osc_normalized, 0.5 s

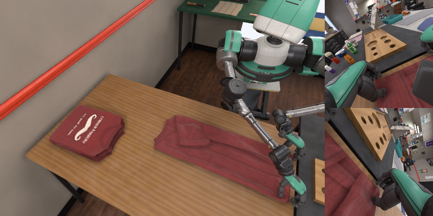R 687 109 818, 40 -9 -91, 25 97 1, 34, tips 15 22 124, 21 71 125, 4 71 125, -12 72 122, -28 74 109. L 477 153 823, 28 2 -96, -20 -98 -8, 34, tips 15 -22 125, 21 -71 125, 4 -72 125, -12 -72 121, -28 -74 109. Base. Camera 1102 -326 1746, -65 -17 -74, -22 97 -3

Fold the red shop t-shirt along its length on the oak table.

[0.002, 0.000, -0.018, 0.000, 0.000, 0.000, 0.31, 0.008, 0.003, -0.002, 0.000, 0.000, 0.000, 0.000, 0.000, 0.000, 0.000, 0.000, 0.000, 0.000, 0.000, 0.000, 0.000, -0.003, -0.021, 0.000, 0.000, 0.000, 0.29, -0.006, 0.002, -0.001, 0.000, 0.000, 0.000, 0.000, 0.000, 0.000, 0.000, 0.000, 0.000, 0.000, 0.000, 0.000, 0.000, 0.000, 0.000]
